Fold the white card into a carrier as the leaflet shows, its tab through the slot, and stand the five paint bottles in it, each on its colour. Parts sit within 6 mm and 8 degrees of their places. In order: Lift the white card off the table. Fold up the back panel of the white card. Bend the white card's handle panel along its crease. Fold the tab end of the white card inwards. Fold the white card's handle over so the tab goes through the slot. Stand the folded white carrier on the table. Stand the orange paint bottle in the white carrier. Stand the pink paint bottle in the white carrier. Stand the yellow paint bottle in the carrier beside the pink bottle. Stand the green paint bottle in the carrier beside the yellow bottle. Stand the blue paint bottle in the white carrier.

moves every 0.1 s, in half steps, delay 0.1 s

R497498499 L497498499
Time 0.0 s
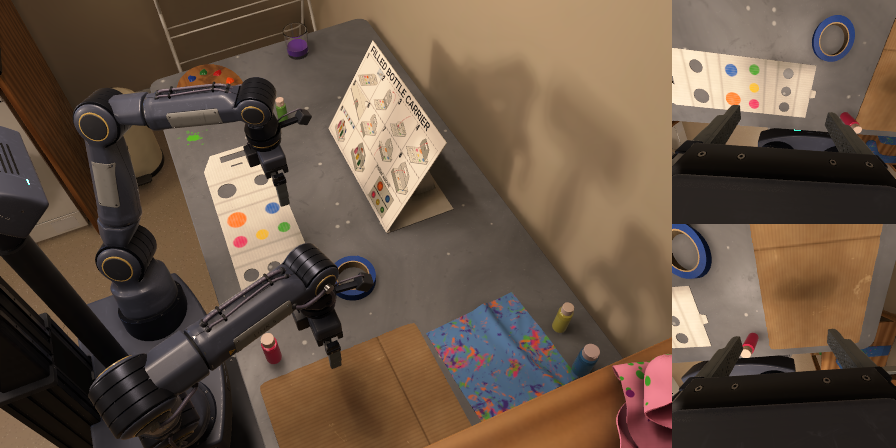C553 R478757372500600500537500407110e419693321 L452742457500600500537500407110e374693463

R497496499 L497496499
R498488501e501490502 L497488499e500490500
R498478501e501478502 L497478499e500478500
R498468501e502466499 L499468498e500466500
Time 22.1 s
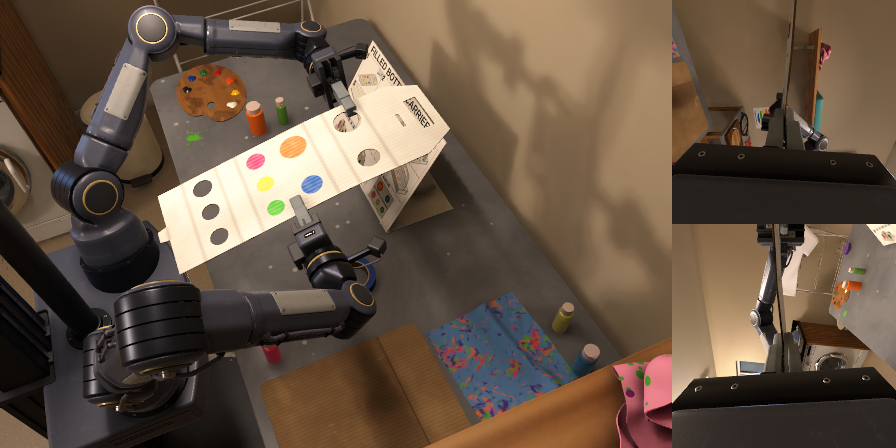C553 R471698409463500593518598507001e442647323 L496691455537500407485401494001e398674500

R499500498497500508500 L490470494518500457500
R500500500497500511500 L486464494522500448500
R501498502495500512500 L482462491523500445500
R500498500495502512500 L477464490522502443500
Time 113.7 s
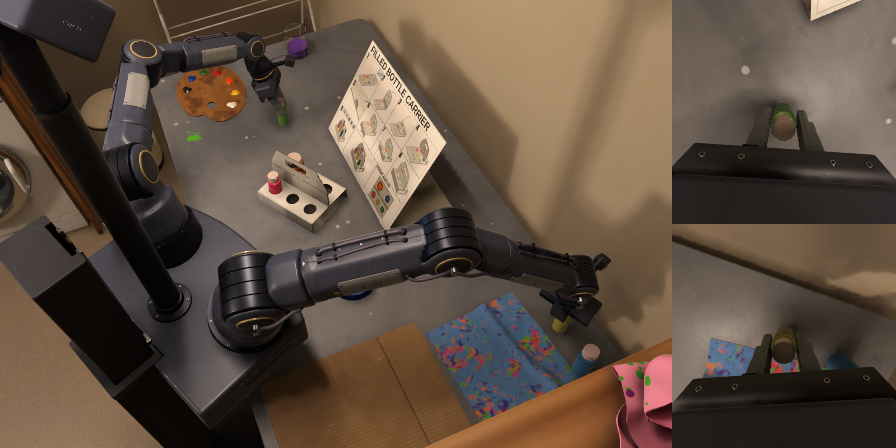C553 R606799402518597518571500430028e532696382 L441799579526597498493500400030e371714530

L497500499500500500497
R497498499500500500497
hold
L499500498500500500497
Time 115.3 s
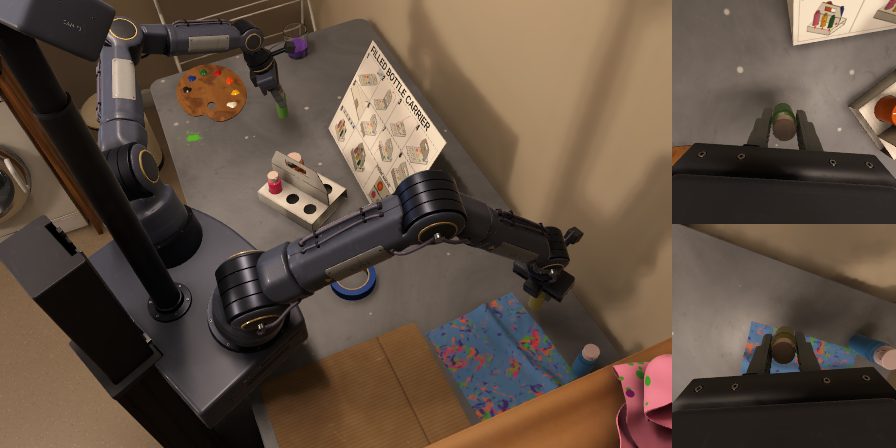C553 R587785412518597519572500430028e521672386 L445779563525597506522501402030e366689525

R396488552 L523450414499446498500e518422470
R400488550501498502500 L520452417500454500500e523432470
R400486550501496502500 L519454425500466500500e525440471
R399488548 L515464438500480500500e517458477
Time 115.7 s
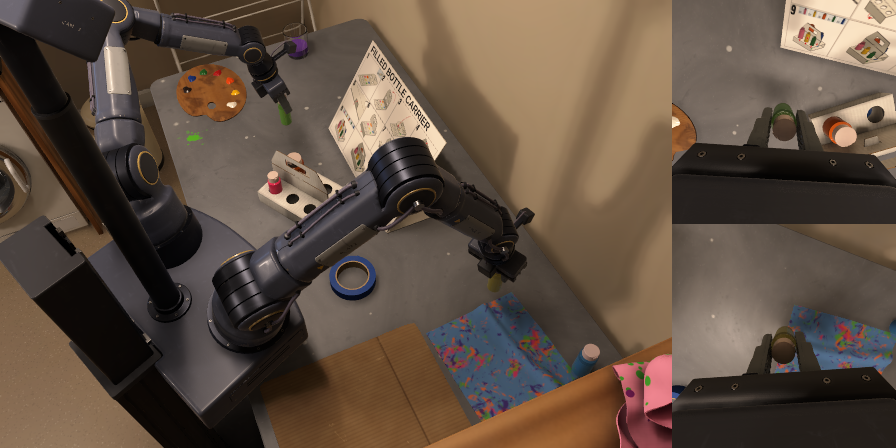C553 R565783423518596519573500431028e512662392 L450769546521597515554501416030e370674518

R398486551 L509474457e510476485
R396486552500498500500 L505486475e504490495
R396486552500496500500 L502494490497500499500e502498499
R399488548
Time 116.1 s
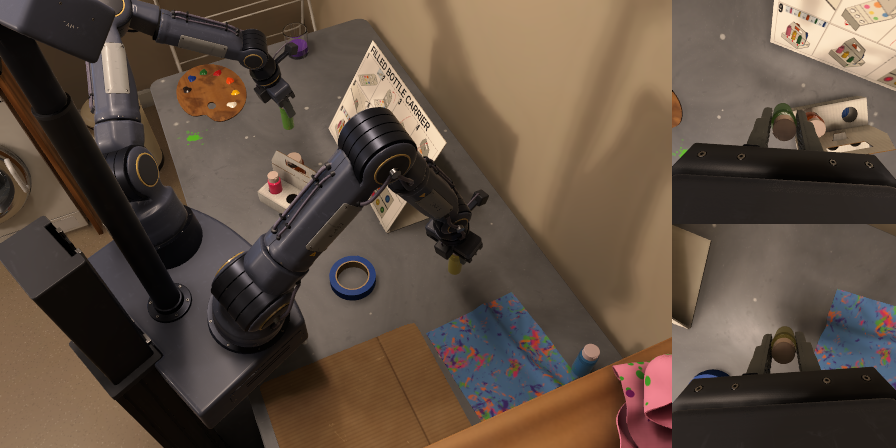C553 R544780434518596520574500433028e501654401 L452764538521597516559501419030e371670516

R397488549
R400488550498498501500
R400488550
R398488551500496500500
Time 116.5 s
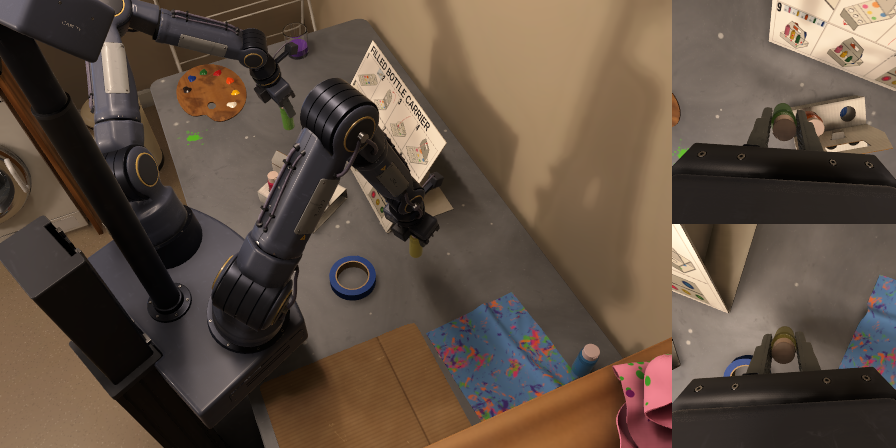C553 R523778445517597519575500434028e486650412 L452764538521597515559500419030e371670516

R397486549
R399488548501498502500
R400488550501498502500
R397488549500496500500
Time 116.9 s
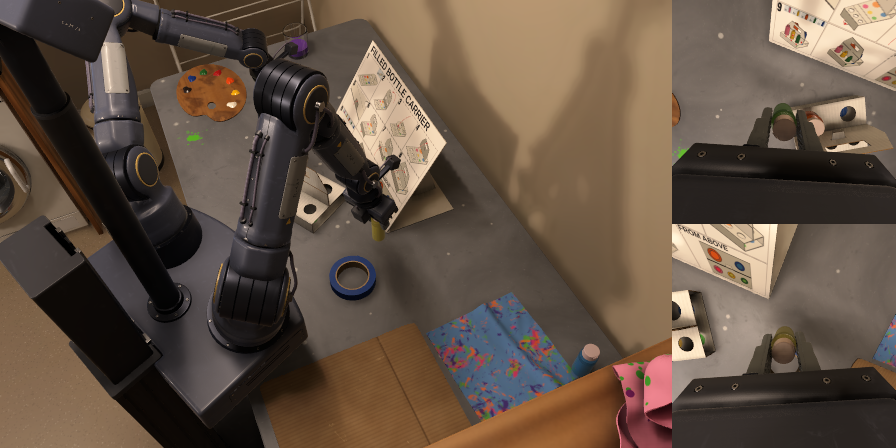C553 R502776456517597520576500435028e468648420 L452764538521597515559500419030e371670516

R397486549500496500500
R399486548
R402486549501498502500
R402488549e403512508
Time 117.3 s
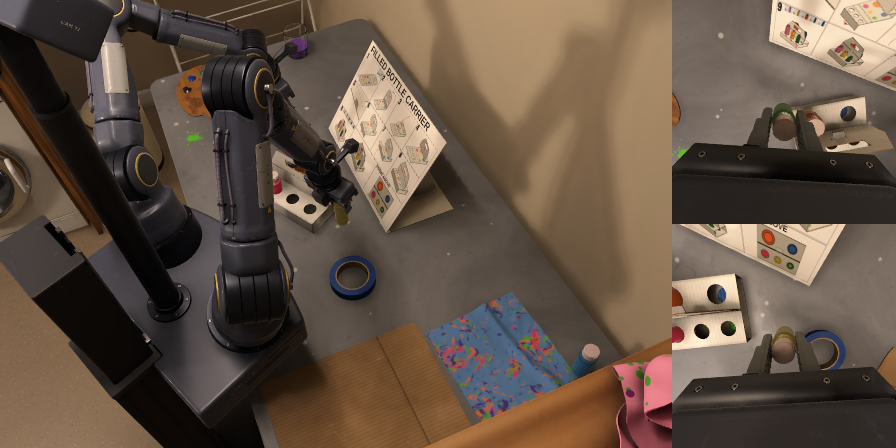C553 R480773467517597520577499436028e447648424 L451764538521597515559500419030e371670516

R402488549500496500500e403516504
R398486551
R402488549
R411494546
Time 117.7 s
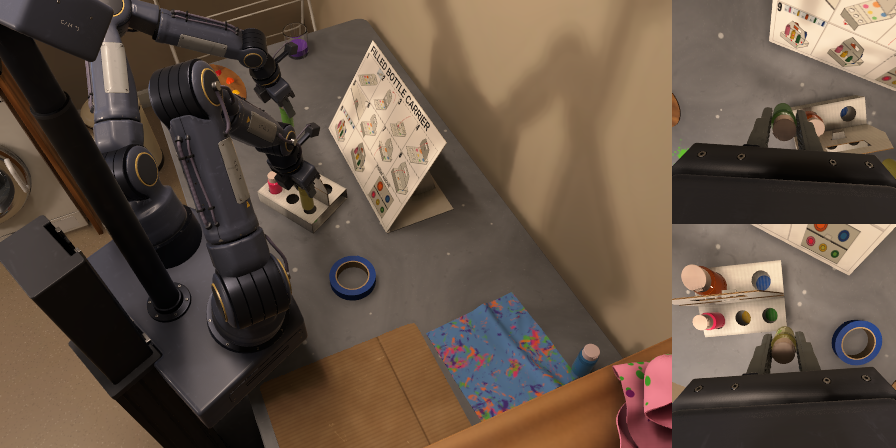C553 R459770478517597520578499438028e427652424 L451764538521597515559500419030e372670516

R430504543
R461522543
R490542541
R511554539
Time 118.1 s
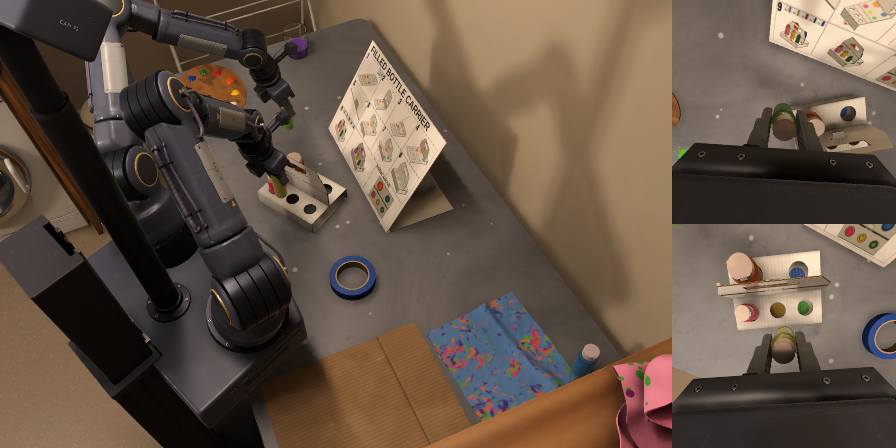C553 R447773488517597520578499438028e420659429 L451764538521597515559500419030e372670516

R522554534
R522548525
R516536517
R508520507
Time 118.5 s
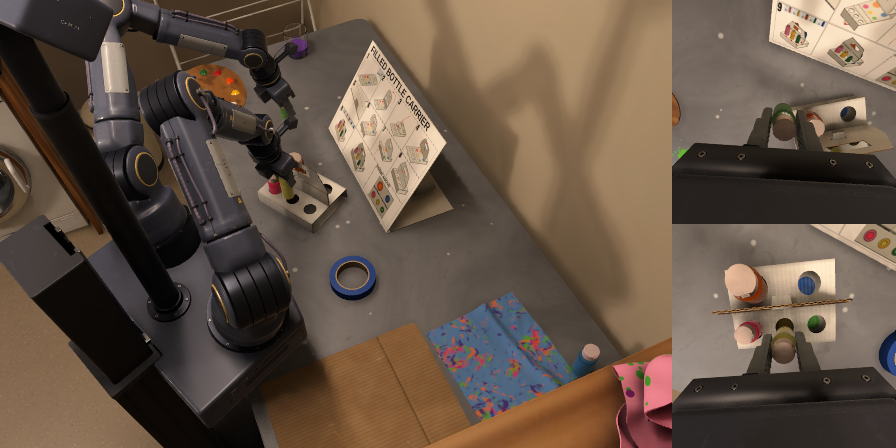C553 R451785495516597520578499438028e423667438 L452764538521597515559500419030e372670516

hold
hold
hold
hold
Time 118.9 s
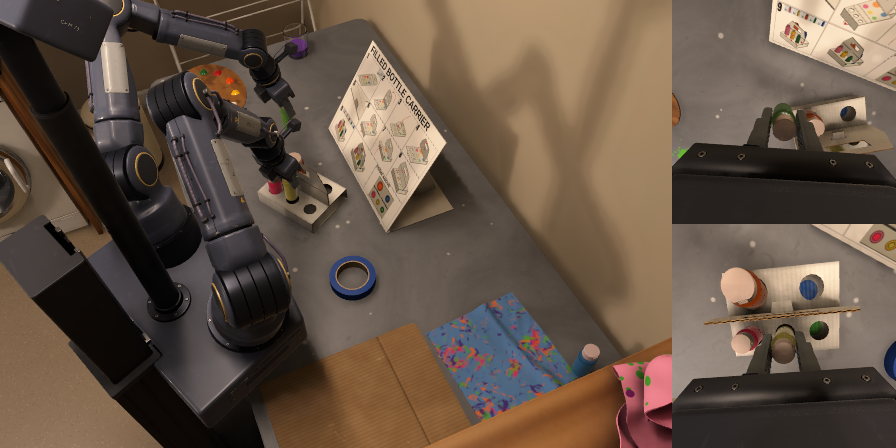C553 R452786496516597520578500438028e424668439 L451764538521597515559500419030e372670516

hold
R503498496
hold
hold
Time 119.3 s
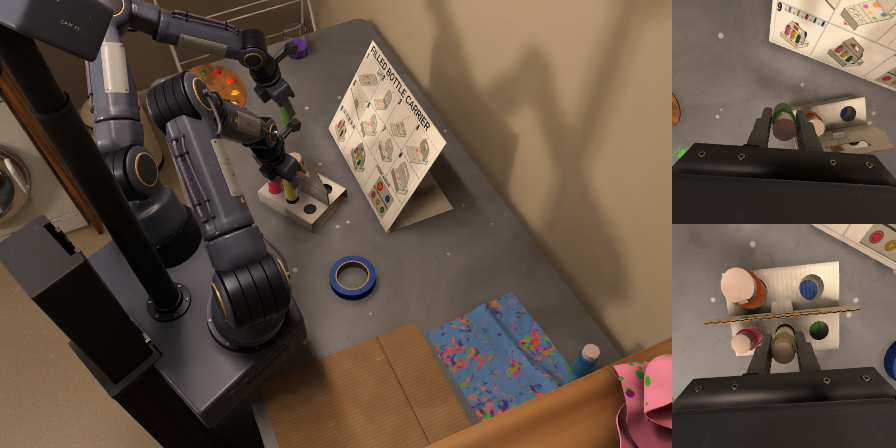C553 R452786496516597520578500438028e424668439 L451764538521597515559500419030e372670516

hold
R499500498
R499506498
R499510498
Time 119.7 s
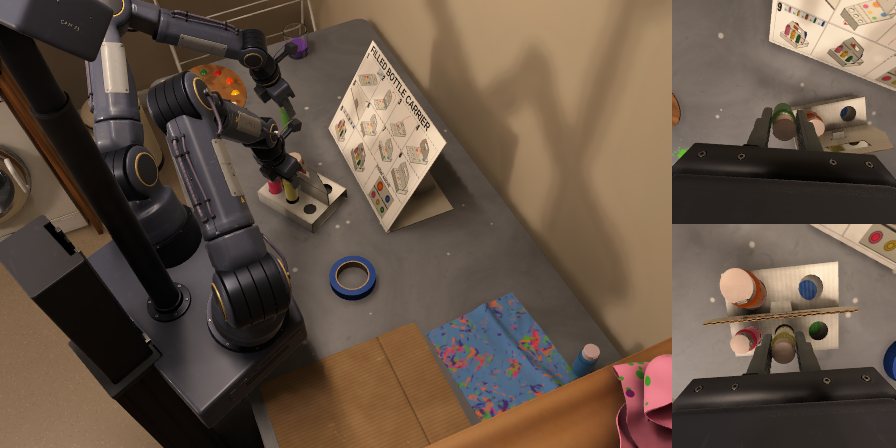C553 R452787496516597520578500438028e424668439 L452764538521597515559500419030e372670516

R499510498
R499508498
R498510496
R500510496
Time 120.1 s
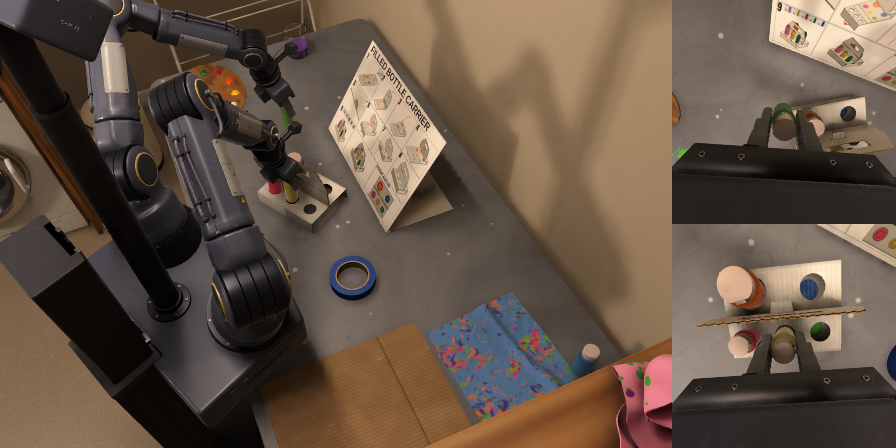C553 R452789496516597520578500438028e424670441 L452764538521597515559500419030e372670516

R501510497
R501510497
R499510498
R501510497
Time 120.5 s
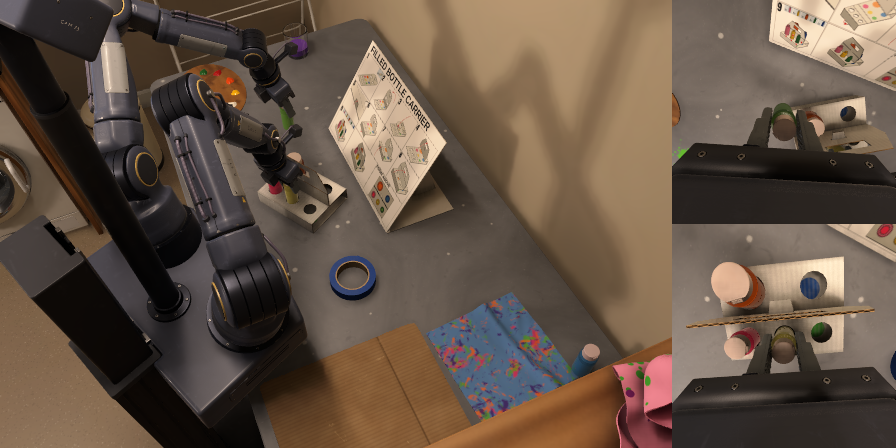C553 R452792496516597520578500438028e424671442 L452764538521597515559500419030e372670516

R501510497
R501510497
R499510498
R499508498
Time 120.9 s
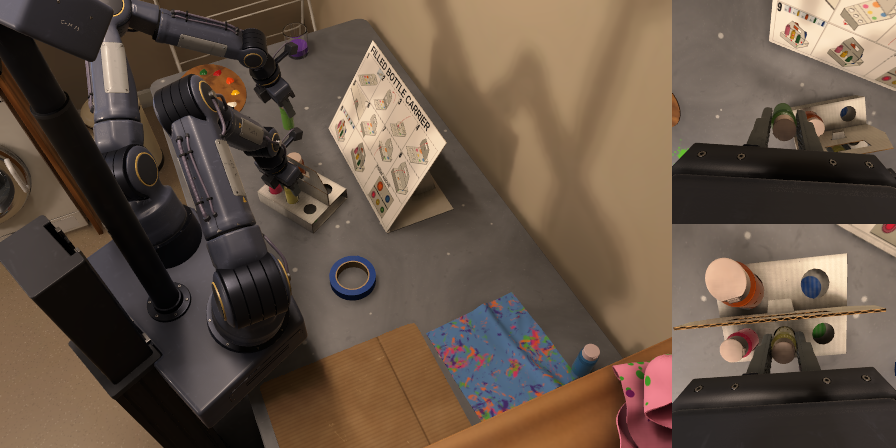C553 R452794496516597520578500438028e424673443 L452764538521597515559500419030e372670516

R501508497
R501510497
R501510497
R499510498
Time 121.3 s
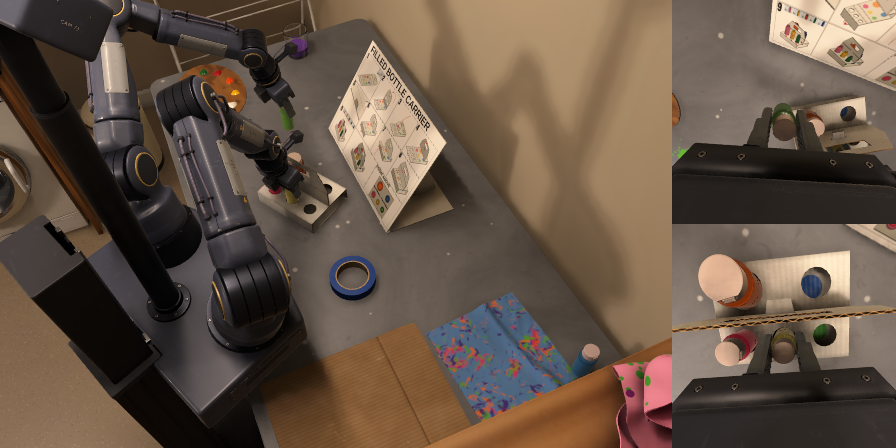C553 R452796496516597520578500438028e425675444 L452764538521597515559500419030e372670516

R499510498
R501508497
R501502497
R501498497
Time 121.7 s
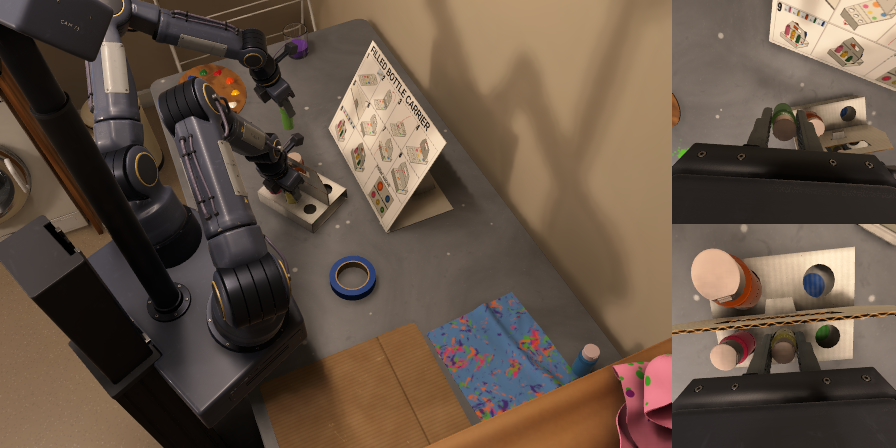C553 R452798496516597520578500438028e425676445 L451764538521597515559500419030e372670516

hold
hold
hold
hold
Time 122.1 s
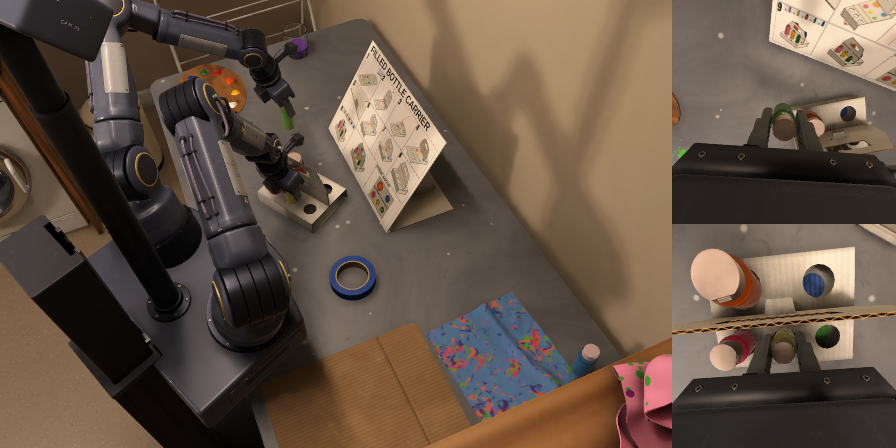C553 R452798496516597520578500438028e425676445 L452764538521597515559500419030e372670516

hold
R499498498500500500516
hold
R501498497
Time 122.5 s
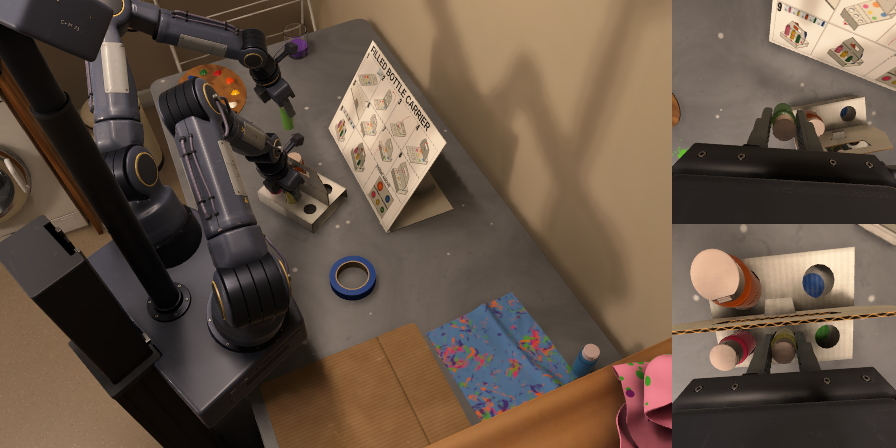C553 R452798496516597520578500438028e425676445 L452764538521597515559500419030e372670516

hold
hold
hold
R499496498
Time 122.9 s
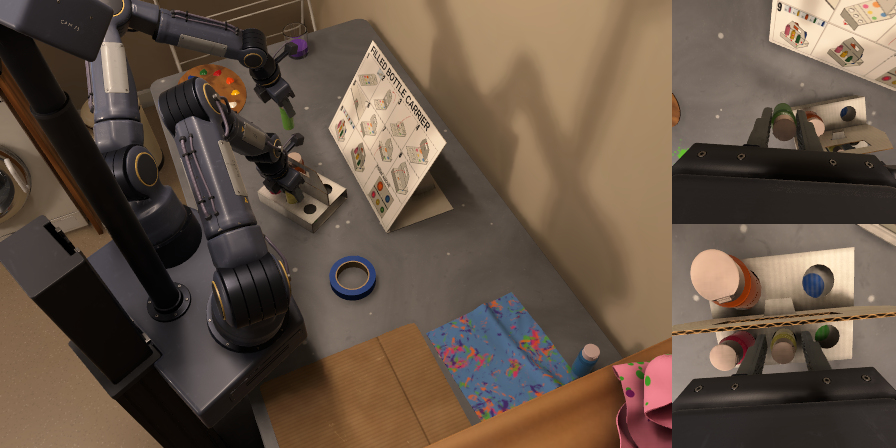C553 R452798496516597520578500438044e425676445 L452764538521597515559500419030e372670516

R499478498
R501454497
R502424495
R507404492 L500494496
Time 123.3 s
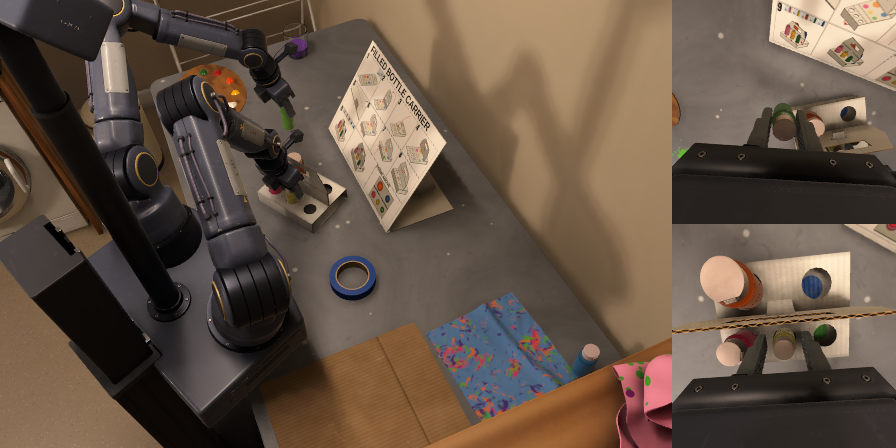C553 R452792496516597520578500438044e425670441 L452764538521597515559500419030e372670516

R520396483 L501480481
R539402471500502500500 L503462467
R560426455500504500500 L504438448500498500500
R577450444500506500500 L506422434500494500500
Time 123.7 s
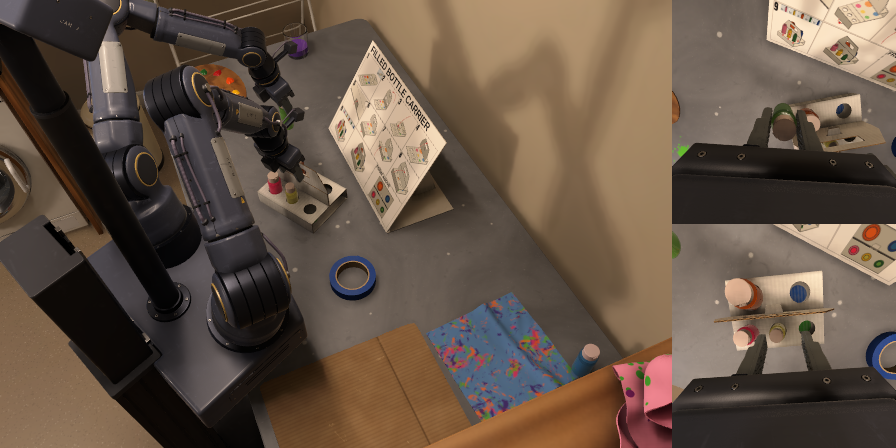C553 R458772492516597520578500437044e429656430 L452759534521597515559500419030e371665512

R587472434500508500500 L508418417500490500500
R593488431500508500500 L510428407500486500500e500450453
R593496431500510500500 L508452399500486500500e508462460
R595498432500510500500 L508474390500486500500e519468467
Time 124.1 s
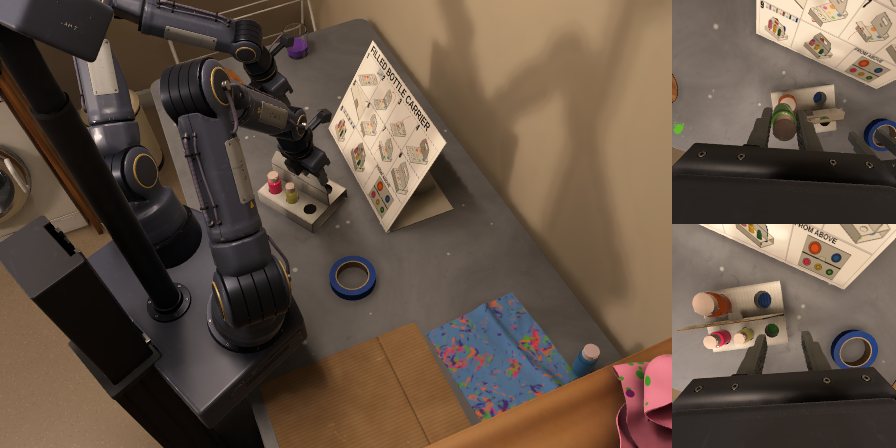C553 R476767479517597519574500433044e443648424 L453744517520597517566500425030e371654502

R591500432500508500500 L509504387500486500500e534482482
R593500431501510497500 L510530389500484500500
R591498432499510498500 L509558405500484500500
R591498432500510500513 L507578418500486500500
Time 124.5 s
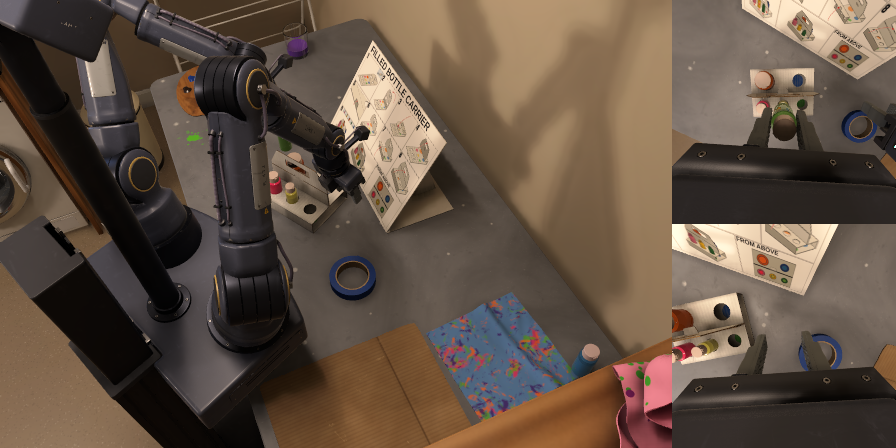C553 R496767464519597518569500428044e458645419 L455747494518597519573500432030e381652500

R591500432500508500500 L506590429499488498500
R593500431500508500500 L509594439499490498500e600546527
R591498432500510500500 L516592467
R592498434499510498500 L524590494
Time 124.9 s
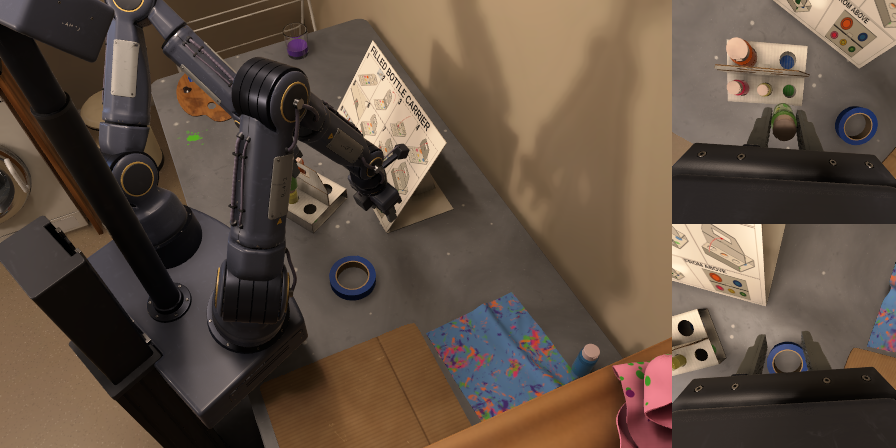C553 R515767450519597517565501424052e473644411 L457766480516597521578500438030e401661505

R592498434499510498500 L528580519
R591498432500510500500 L525566530
R591498432500508500500 L519552528
R591498432499508498500e551514469 L515540519500500500500
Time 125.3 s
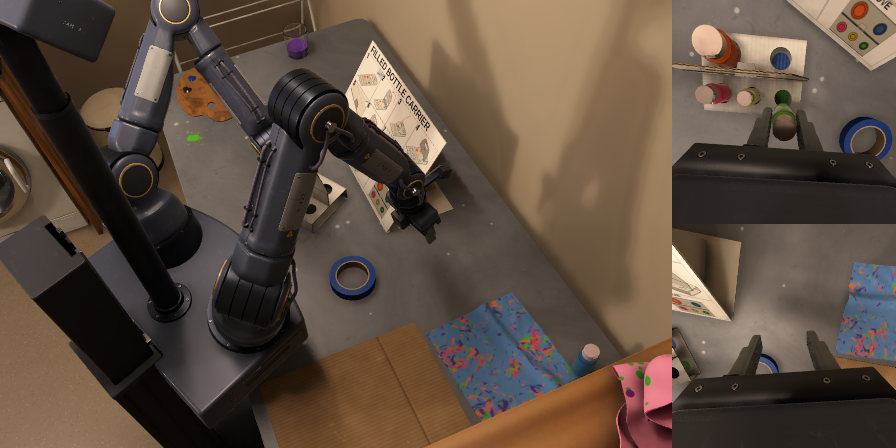C553 R534767436520597516559501419057e486645403 L462782485516597520579500438030e411672510

R587500434499510498500e549516472 L507520510
R591500432502510499500e550520471
R591502432502508499500e550524471
R591506432500510500500e554530474
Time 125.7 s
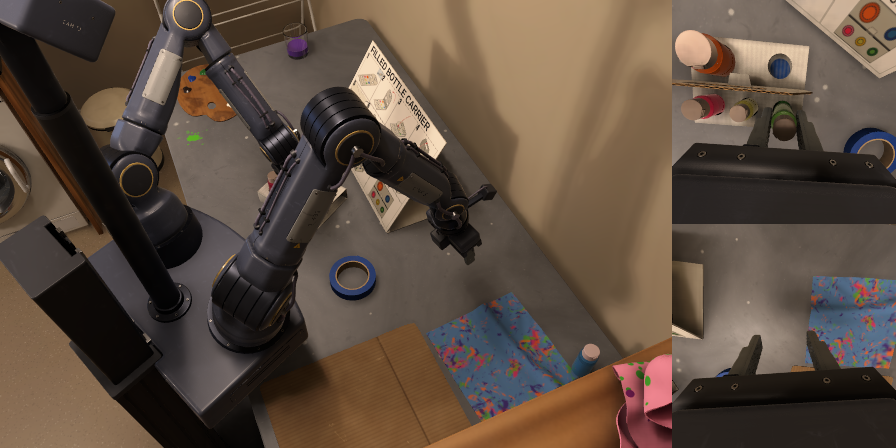C553 R554767422522597515554501416057e497649396 L464786486516597520579500438030e413674510

R588510436500510500500e553534477
R590514435499508498500
R589518433499508498500
R589520433500508500500
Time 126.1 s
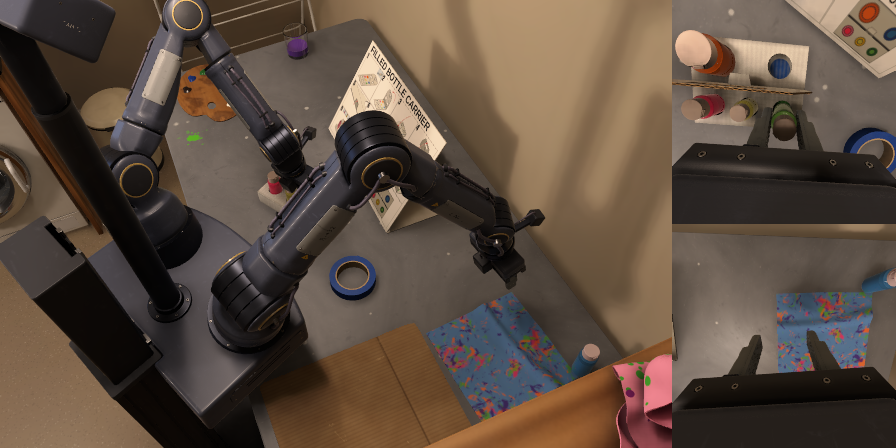C553 R573770408522597513549500413057e508657391 L464786486516597520579500438030e413674510

R586522435502506499500
R587524437501506497500
R587526434
R585526438500502500500
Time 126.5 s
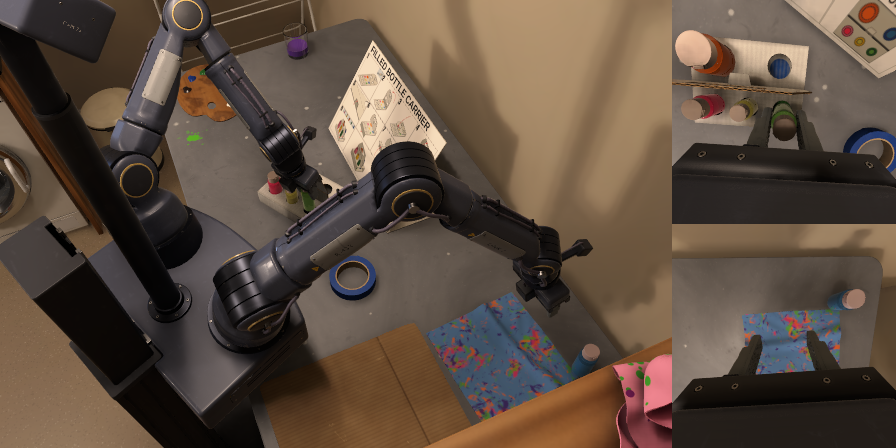C553 R592775394523597512544501410057e520670385 L464786486516597520579500438030e413674510

R583524439500502500500
R580522442
R560516455
R541510467
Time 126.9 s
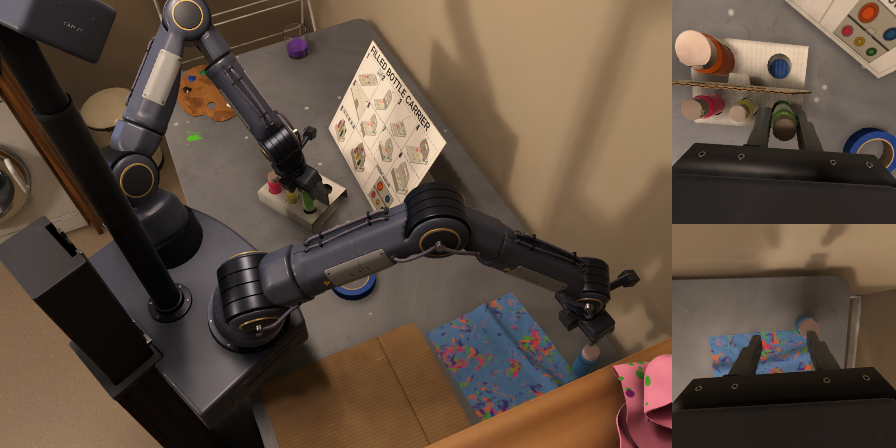C553 R609781381522597512544501410057e529686379 L464786486516597520579500438030e413674510

R521504484
hold
hold
hold
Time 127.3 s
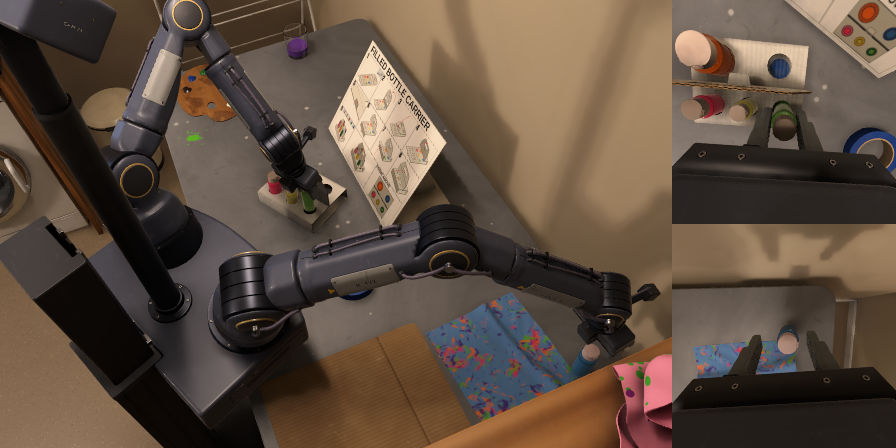C553 R613782378523597512544501410057e530689378 L464786486516597520579500438030e412674510

hold
L498500501
R495496503 L496500502
hold
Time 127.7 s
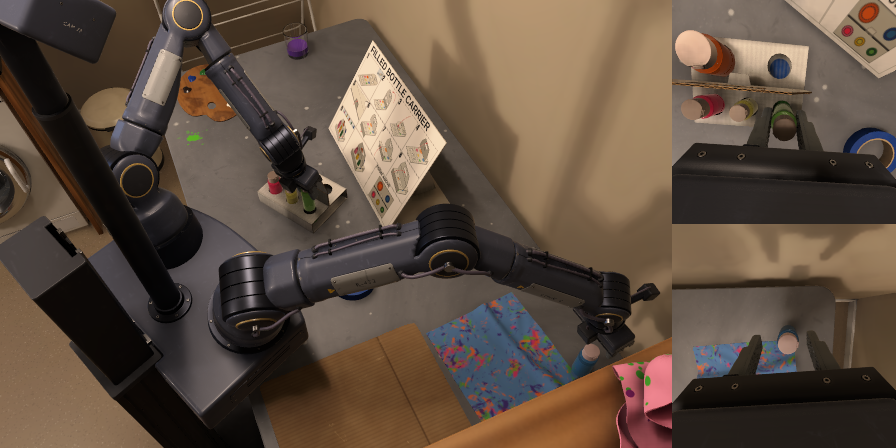C553 R613782379523597512544501410057e530689378 L464786486516597520579500438030e412674510

hold
hold
hold
L498502501
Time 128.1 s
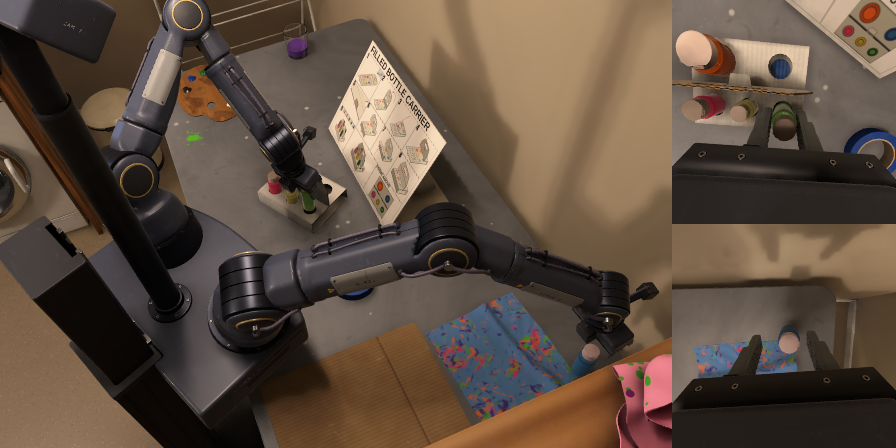C553 R613782379523597512544501410057e530689378 L464786487516597520579500438030e412674510

L496508502
L496510502
L497510499
L497510499
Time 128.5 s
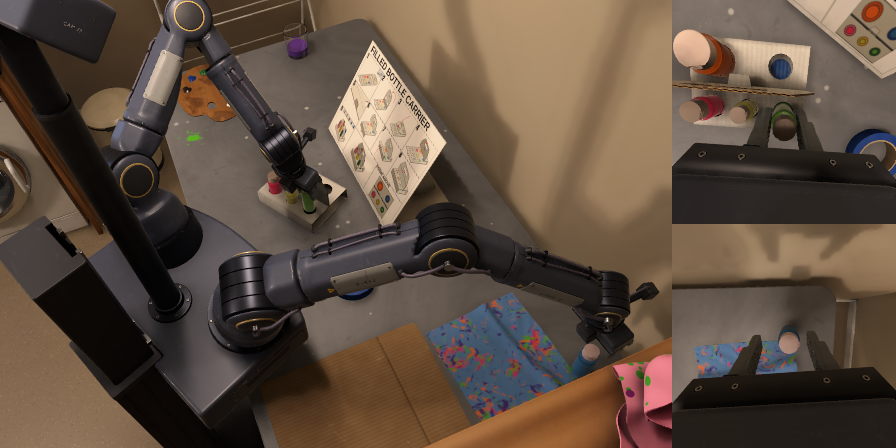C553 R613782379523597512544501410057e530689378 L464788487516597520579500438030e413676511

L497510499
L497510499
L497510499
L497510499
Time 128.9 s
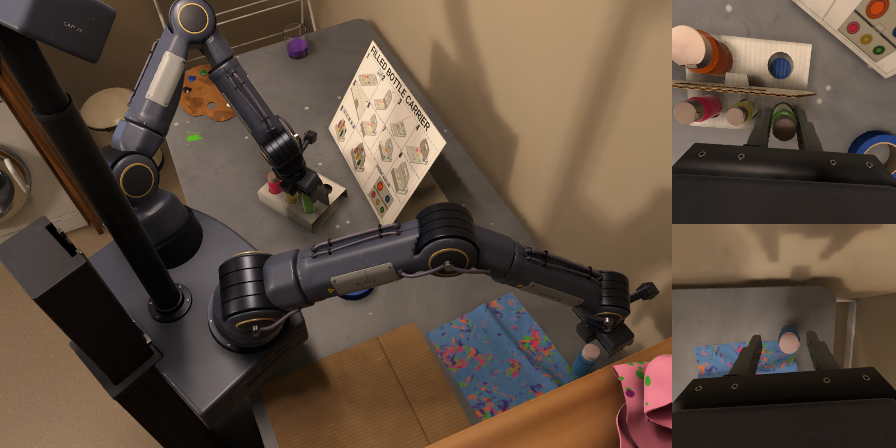C553 R613782379523597512544501410057e530689378 L464790487516597520579500438030e415677511

L498510501
L498510501
L497510499
L497510499e502516508
